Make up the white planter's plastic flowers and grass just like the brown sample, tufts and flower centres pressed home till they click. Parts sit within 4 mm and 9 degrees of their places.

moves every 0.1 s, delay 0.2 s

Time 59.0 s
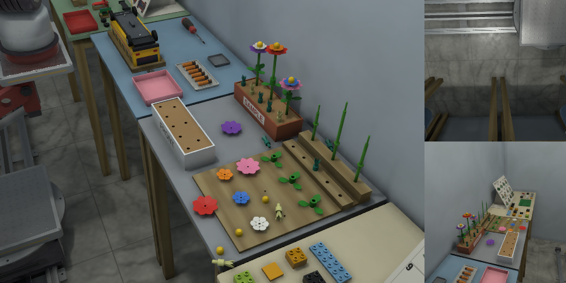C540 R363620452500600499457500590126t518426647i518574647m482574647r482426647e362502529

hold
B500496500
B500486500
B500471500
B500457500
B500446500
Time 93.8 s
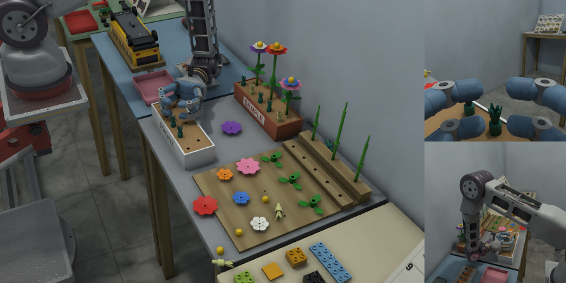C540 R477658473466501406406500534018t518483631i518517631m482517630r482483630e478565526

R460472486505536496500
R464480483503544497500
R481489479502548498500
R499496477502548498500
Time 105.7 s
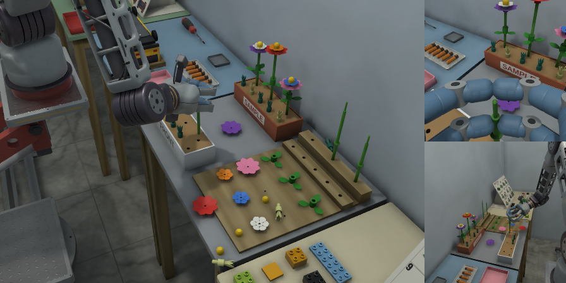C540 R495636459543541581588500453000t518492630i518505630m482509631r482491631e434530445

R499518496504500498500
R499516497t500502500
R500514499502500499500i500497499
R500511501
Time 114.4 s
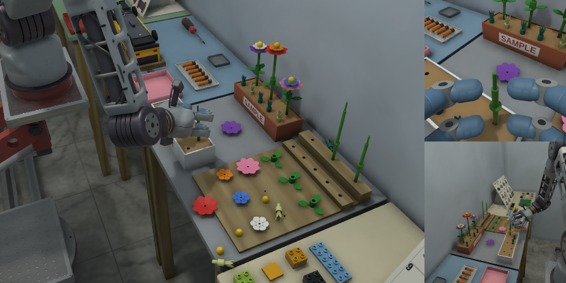C540 R491649451541548577588499453019t518483630i518518630m482518631r482482631e435537439

R513468477500504500500
R539467488501507500500
R556471496501509500500
R562475498501510499500
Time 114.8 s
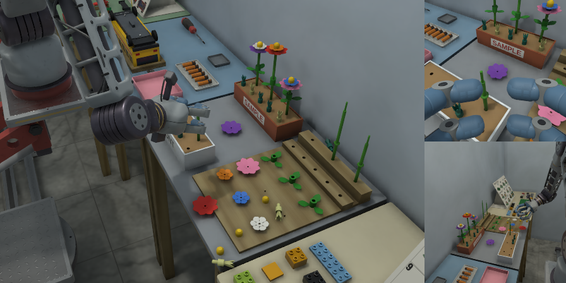C540 R492636440545548575586499450019t518483630i518518630m482517631r482482631e428532439

R566482500501511499500
R567489500502511499500
R568495500502511499500
R569500499501512499500
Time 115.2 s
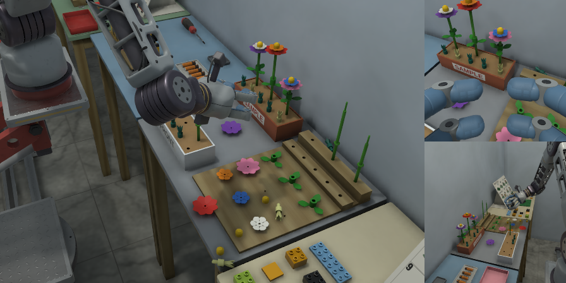C540 R519626439555547569579499438019t518483630i518518630m482517631r482482631e435532445

R569503500501512499500
R567505500501512499500
R563508500501511499500
R556509499500511499500
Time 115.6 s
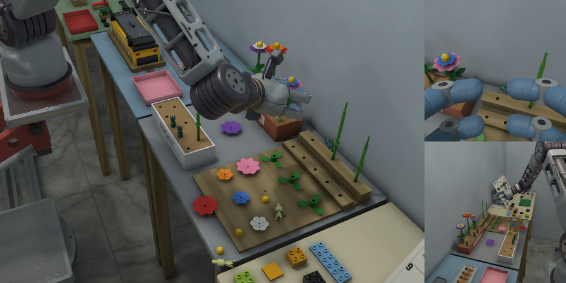C540 R551626438566545560567500426019t518483630i518518630m482517631r482482631e450542448

R543508499500509499500
R528506500500506499500
R514504500
hold
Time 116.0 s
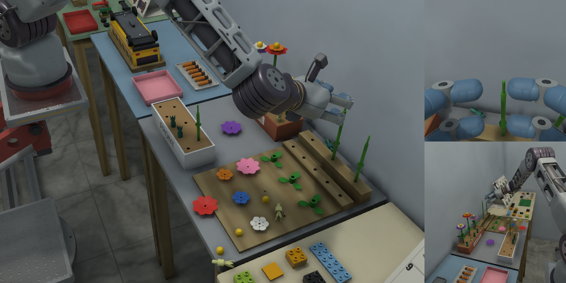C540 R570629438573544552558501419019t518483630i518518630m482517631r482482631e458550450

R500501499
hold
hold
hold
